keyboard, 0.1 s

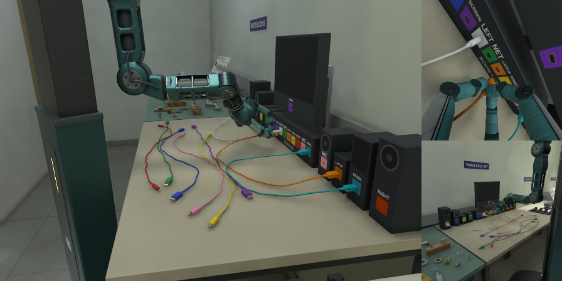R 195 288 1003, 80 59 12, 42 -40 -82, 7, tips 0 -16 152, -2 -1 144, -15 9 152. Base. Camera 1210, -1 30 95, 100 3 0

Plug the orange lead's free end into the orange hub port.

> d5 f3 w1 x7
